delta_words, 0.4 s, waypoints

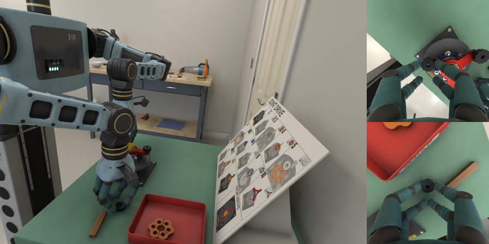R -137 385 436, 0 100 0, -74 0 -67, 20, tips 19 -18 131, 19 18 131, -19 7 127, -19 -7 127. L -174 305 639, 0 100 0, 63 0 -78, 23, tips 19 19 132, 19 -20 131, -19 -18 131, -19 18 131. Base. Camera 403, 3 34 94, 100 -9 0

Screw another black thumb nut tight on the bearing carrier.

R right 0 tipaway 0 close 15t500509497i500488496m500498499r500502499 L left 3 away 17 cw 53 close 18t500488494i500517494m500516493r500484493 B500500500
